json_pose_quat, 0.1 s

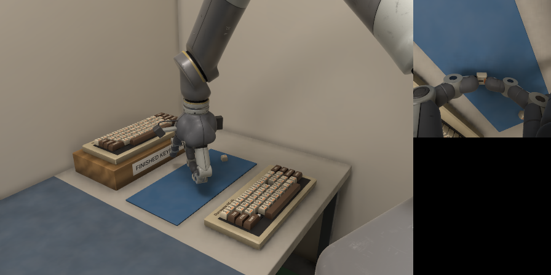R 656 -18 40, 6 -1 -100, 96 -27 6, 9, tips 0 -17 158, 30 115 165, 0 14 160, -30 118 163. Camera -16 405 497, 76 -51 -41, -56 -83 0
{"arm": {"position": [0.656, -0.018, 0.040], "rotation": [0.023, 0.796, 0.605, 0.019], "gripper": 0.009, "thumb": [0.000, -0.017, 0.158], "index": [0.030, 0.115, 0.165], "middle": [0.000, 0.014, 0.160], "ring": [-0.030, 0.118, 0.163]}}

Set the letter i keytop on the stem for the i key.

{"arm": {"position": [0.647, -0.026, 0.062], "rotation": [0.025, 0.843, 0.537, 0.017], "gripper": 0.000, "thumb": [0.000, -0.015, 0.157], "index": [0.030, 0.112, 0.167], "middle": [0.000, 0.012, 0.159], "ring": [-0.030, 0.117, 0.163]}}
